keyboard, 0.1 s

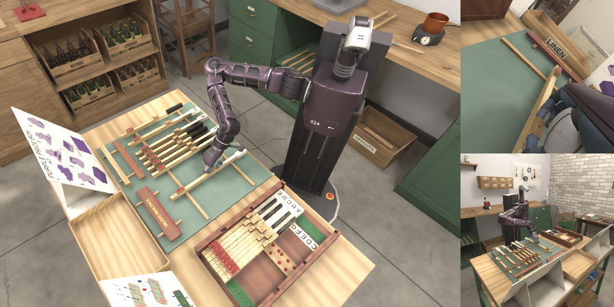R -65 930 655, 0 100 0, -77 0 -64, 13, tips 14 20 91, 14 55 92, 6 37 62, -8 34 55, -18 33 50. Base. Camera 967, 0 78 62, 100 0 0

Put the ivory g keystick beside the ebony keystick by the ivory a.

> x2 thumb 0 -2 -1 index -1 3 -1
